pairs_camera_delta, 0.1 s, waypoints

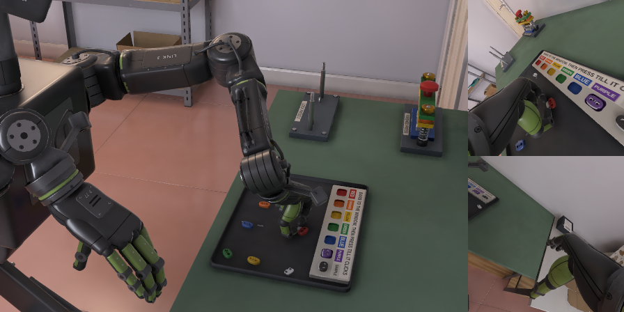R -154 155 860, 0 86 51, 94 17 -28, 96, tips 15 -12 123, 21 106 124, 4 106 125, -13 107 122, -28 104 102. L 122 147 1279, 2 84 54, -55 46 -70, 5, tips 18 -32 106, 18 -60 108, 7 -45 62, -10 -43 56, -22 -41 51. Base. Camera 789, 0 -86 -52

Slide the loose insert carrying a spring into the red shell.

R: position x=+0 y=-1 z=+0 rotation rx=+0.1 ry=-0.1 rz=+0.2 | L: position x=+3 y=+1 z=-1 rotation rx=-0.1 ry=-0.1 rz=+0.4 grip=-5 thumb thumb_x=+0 thumb_y=-4 thumb_z=-2 index index_x=+1 index_y=+5 index_z=-2 middle middle_x=+0 middle_y=+0 middle_z=+1 ring ring_x=+0 ring_y=+0 ring_z=+0 little little_x=+0 little_y=+0 little_z=+0 | base forward=+0 left=+0 turn_left=+0.0
